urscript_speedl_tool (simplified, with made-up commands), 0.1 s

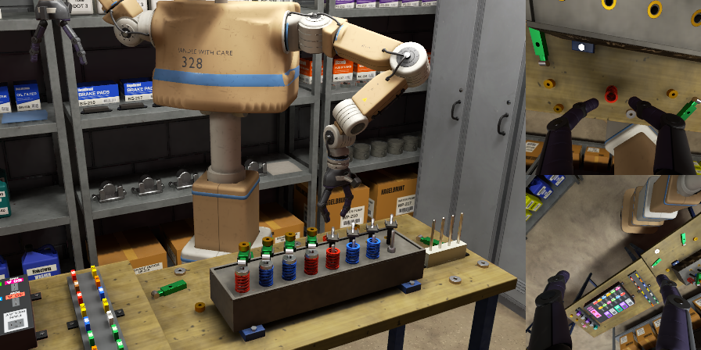R -539 220 1443, 0 100 0, 97 0 -25, 126, tips 0 -74 146, 0 74 147. L 207 651 1397, 0 100 1, -80 1 -60, 44, tips 0 31 146, 0 -30 146. Base. Camera 1582, 0 35 93, 100 0 0

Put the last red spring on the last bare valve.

right: speedl(in_tool([0.000, 0.000, 0.000, 0.00, 0.00, 0.00]), a=5)
right: rq_move(0)
right: set_thumb([0.000, 0.000, 0.000])
right: set_index([0.000, 0.000, 0.000])
left: speedl(in_tool([-0.073, -0.016, 0.145, 0.00, 0.00, 0.00]), a=5)
left: rq_move(167)
left: set_thumb([0.000, 0.000, 0.000])
left: set_index([0.000, 0.000, 0.000])
set_base([0.000, 0.000, 0.00])
